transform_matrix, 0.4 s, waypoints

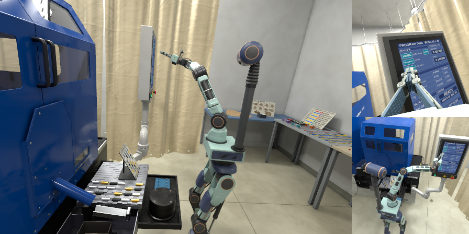R 508 -545 1654, 89 -34 31, -35 -93 -2, 0. Base. Camera 357 1162 1514, -2 -96 -26, -100 -1 9
matrix: -0.296 -0.354 0.887 0.508 0.096 -0.935 -0.342 -0.545 0.950 -0.016 0.311 1.654; gripper: 0.000
base: 0.000 0.000 0.000

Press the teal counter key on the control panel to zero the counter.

matrix: -0.296 -0.355 0.887 0.507 0.097 -0.935 -0.341 -0.544 0.950 -0.015 0.311 1.655
base: 0.002 -0.029 -0.001
